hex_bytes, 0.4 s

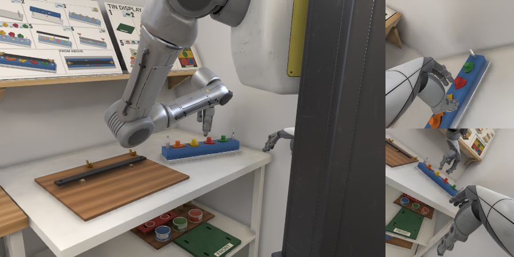R 303 354 965, -20 94 27, -56 -34 76, 104, tips 9 -10 133, 25 112 135, 7 113 135, -11 113 131. L 59 304 1131, -4 100 4, -6 3 -100, 43, tips 14 -21 134, 26 -81 135, 7 -81 135, -11 -43 71. Base. Camera 415, 0 25 97, 100 -2 0

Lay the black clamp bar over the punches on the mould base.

8048038018008008000008008008008008008008008008008008008004C4B7F8697AF82048594A800800800800800800800800800800800800800800800
